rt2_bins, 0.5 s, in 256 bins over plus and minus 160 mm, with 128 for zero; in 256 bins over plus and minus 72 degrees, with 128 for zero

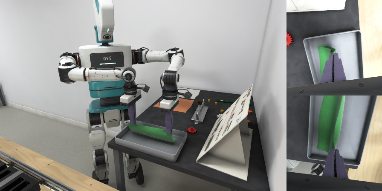R 457 84 87, -3 2 -100, 73 -68 -4, 2. L 591 231 88, 2 -2 -100, 74 -68 2, 2. Base. Camera 1258 -59 538, -91 23 -35, 26 97 -3

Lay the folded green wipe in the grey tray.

0 150 108 97 133 133 128 255 149 108 98 126 127 128 255 128 128 128
